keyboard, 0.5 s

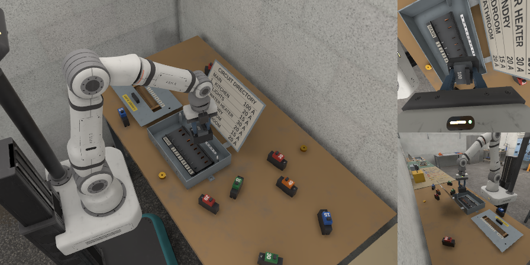R -13 985 787, 1 100 0, 95 -1 32, 39. Base. Camera 2019, -2 79 61, 100 2 0

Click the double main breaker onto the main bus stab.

> a80 f27 w83 q13 x11
